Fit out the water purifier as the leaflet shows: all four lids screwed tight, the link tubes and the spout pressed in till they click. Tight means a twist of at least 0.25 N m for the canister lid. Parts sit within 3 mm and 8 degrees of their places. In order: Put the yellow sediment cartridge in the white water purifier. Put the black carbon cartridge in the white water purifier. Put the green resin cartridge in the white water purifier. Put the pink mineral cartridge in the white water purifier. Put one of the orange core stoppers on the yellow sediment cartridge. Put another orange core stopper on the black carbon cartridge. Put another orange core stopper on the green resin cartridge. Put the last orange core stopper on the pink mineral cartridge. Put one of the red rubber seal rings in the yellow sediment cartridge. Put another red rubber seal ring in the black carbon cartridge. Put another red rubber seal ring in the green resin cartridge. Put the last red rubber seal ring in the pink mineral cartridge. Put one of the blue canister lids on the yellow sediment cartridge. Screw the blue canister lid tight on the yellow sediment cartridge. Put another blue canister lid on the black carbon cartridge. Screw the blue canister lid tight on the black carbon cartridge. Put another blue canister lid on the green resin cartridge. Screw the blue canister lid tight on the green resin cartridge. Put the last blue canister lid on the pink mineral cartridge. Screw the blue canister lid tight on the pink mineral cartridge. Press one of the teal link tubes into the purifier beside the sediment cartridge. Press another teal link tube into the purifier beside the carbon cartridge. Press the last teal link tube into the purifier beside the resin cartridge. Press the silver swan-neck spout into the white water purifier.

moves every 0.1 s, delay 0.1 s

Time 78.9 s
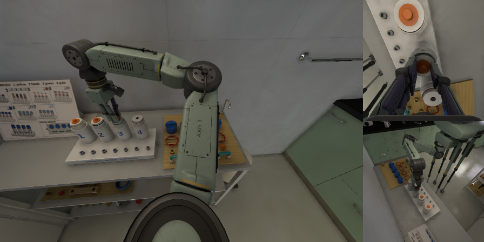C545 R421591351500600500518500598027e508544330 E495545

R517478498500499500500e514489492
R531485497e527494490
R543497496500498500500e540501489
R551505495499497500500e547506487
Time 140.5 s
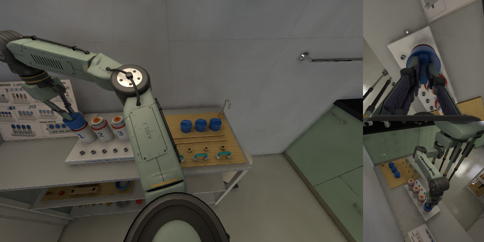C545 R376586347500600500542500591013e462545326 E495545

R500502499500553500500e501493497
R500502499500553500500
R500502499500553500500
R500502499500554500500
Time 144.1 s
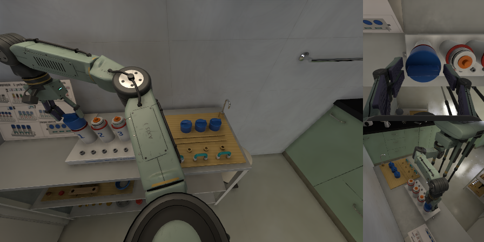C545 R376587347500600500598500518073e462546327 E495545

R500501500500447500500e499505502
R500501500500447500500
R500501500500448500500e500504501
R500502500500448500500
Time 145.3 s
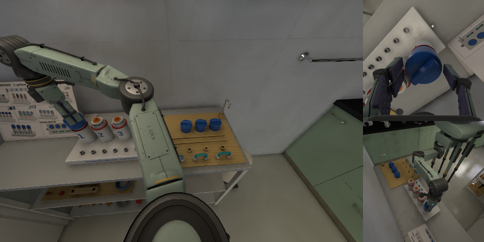C545 R376589347500600500415500553073e461554329 E495545

R500501500501447500500e499503501
R499501500500447500500
R500501500500448500500e501501500
R500501500500451500460
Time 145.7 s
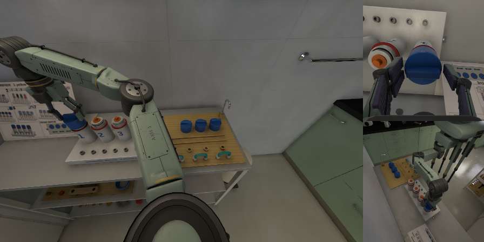C545 R376589347500600500403500474073e460556330 E495545

R501499500500471500460
R500500500500490500460
R500500500500498500460
R500501500500500500490
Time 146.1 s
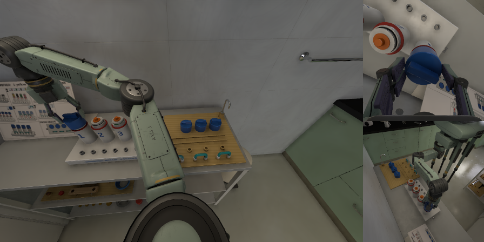C545 R376589347500600500419500441066e460556330 E495545

R500501500500501500490
R500501500500501500490
R500501500500500500500
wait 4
R500501500500522500500
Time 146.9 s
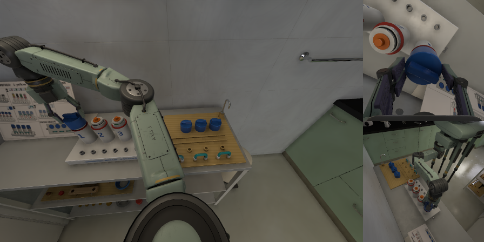C545 R376589347500600500419500442065e460556330 E495545

R500501500500545500500e501497500
R500501500500552500500
R500501500500552500500e502496499
R500501500500554500500
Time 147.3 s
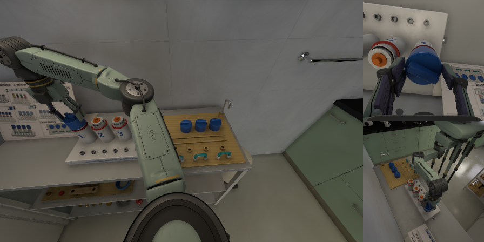C545 R376589347500600500400500491065e460556330 E495545

R500501500500553500500e502496499
R500501500500553500500
R500501500500553500500e502495499
R500501500500553500500
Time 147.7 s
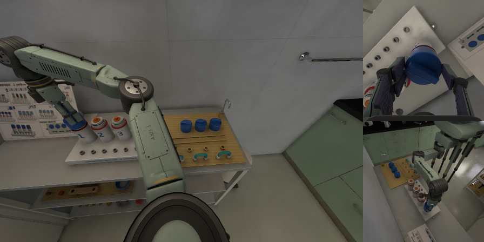C545 R376589347500600500425500566065e461554329 E495545

R500501500500552500500
R500501500500553500500e502495499
R500501500500552500500
R500501500500553500500
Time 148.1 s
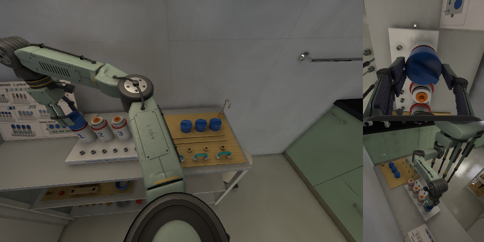C545 R376589347500600500486500599065e461552329 E495545

R500501500500554500500e502493498
R500501500500553500500
R500501499500552500500
R500501499500553500500e502493498
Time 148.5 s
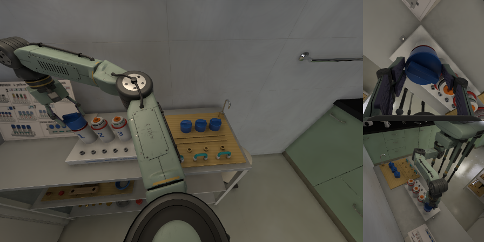C545 R376589347500600500562500578065e462549328 E495545

R500501499500553500500
R500501500500552500500
R500501500500554500500e500494498
R500501500500552500500
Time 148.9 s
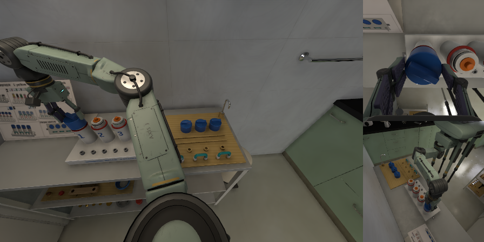C545 R376590347500600500600500509065e462547328 E495545

R500501499500553500500e500492497
R499501500500552500500
R499501500500553500500e500492496
R499501500500553500500
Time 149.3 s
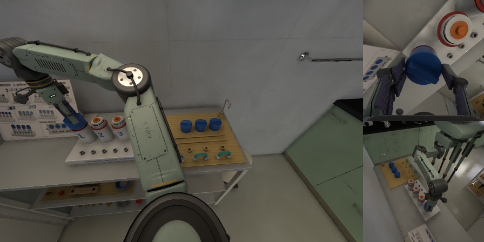C545 R376590347500600500568500427065e463544326 E495545

R500501500500549500500
R500501500500531500500
hold
R499501500500501500500
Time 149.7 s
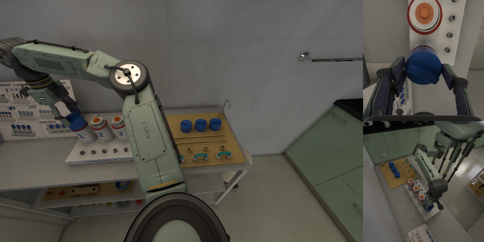C545 R376590347500600500508500400065e463542325 E495545

hold
R499501500500500500514
R500501500500500500507
R500501500500499500500
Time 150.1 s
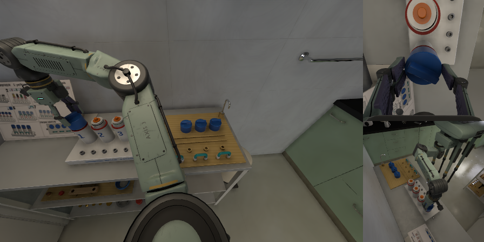C545 R376590347500600500507500400068e463542325 E495545

hold
R500499500500496500500e499497498
R500499500500478500500e499500500
R500499500500457500500
